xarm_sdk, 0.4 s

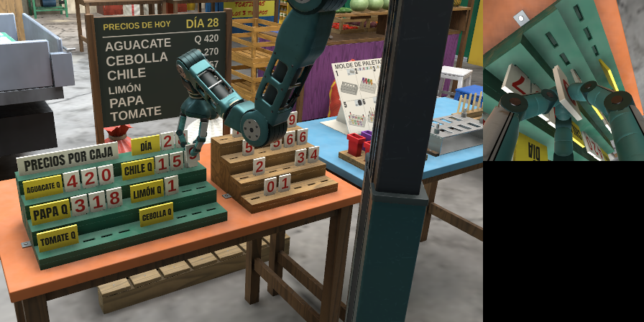R 398 -206 187, 14 20 -97, 35 90 24, 1, tips 0 -7 152, 12 7 153, -6 3 152. Base. Camera 60 1063 709, 14 -91 -39, -99 -16 2
arm.set_servo_cartesian([397.7, -206.0, 187.1, 166.0, 3.4, 157.8])
arm.set_gripper_position(8)
arm.move_thumb(0.0, -6.5, 151.6)
arm.move_index(11.9, 6.9, 152.6)
arm.move_middle(-5.9, 3.4, 151.6)
base.move(0.0, 0.0, 0.0)

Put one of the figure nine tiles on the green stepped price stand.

arm.set_servo_cartesian([411.9, -184.5, 132.3, 165.3, 3.2, 157.8])
arm.set_gripper_position(33)
arm.move_thumb(0.0, 8.9, 143.3)
arm.move_index(-9.3, -5.7, 139.0)
arm.move_middle(12.4, -7.2, 138.4)
base.move(0.0, 0.1, 0.0)
